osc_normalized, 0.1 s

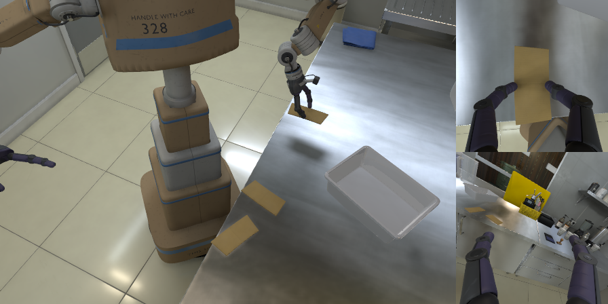R 371 -480 1074, 73 68 -7, 64 -65 42, 126, tips 0 -74 146, 0 74 147. L 218 431 888, 35 29 -89, 67 -74 2, 47, tips 0 30 146, 0 -33 147. Camera 1054 -179 1809, -61 22 -76, 33 94 1

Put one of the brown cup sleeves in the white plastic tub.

[0.000, 0.000, 0.000, 0.000, 0.000, 0.000, -1.00, 0.000, 0.000, 0.000, 0.000, 0.000, 0.000, 0.033, 0.004, 0.046, 0.000, 0.000, 0.000, 0.49, 0.000, 0.000, 0.000, 0.000, 0.000, 0.000]
